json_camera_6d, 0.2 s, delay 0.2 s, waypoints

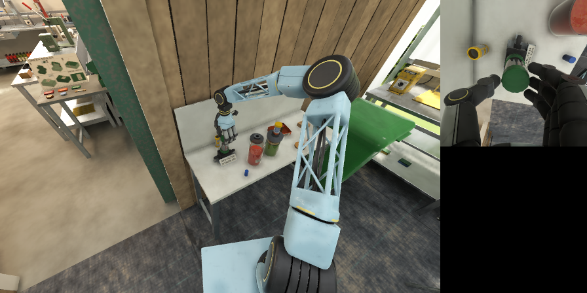R 23 -55 1023, 0 70 71, 62 56 -55, 52, tips 0 -38 176, 30 35 178, 0 38 178, -30 34 178. Camera 875, 0 -70 -72
{"arm": {"position": [0.023, -0.055, 1.023], "rotation": [0.785, -0.443, 0.434, 0.620, 0.560, -0.550], "gripper": 0.052, "thumb": [0.000, -0.038, 0.176], "index": [0.030, 0.035, 0.178], "middle": [0.000, 0.038, 0.178], "ring": [-0.030, 0.034, 0.178]}}

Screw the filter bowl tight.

{"arm": {"position": [0.023, -0.056, 1.024], "rotation": [0.790, -0.438, 0.428, 0.613, 0.564, -0.553], "gripper": 0.033, "thumb": [0.000, -0.033, 0.176], "index": [0.030, 0.030, 0.178], "middle": [0.000, 0.038, 0.179], "ring": [-0.030, 0.021, 0.178]}}
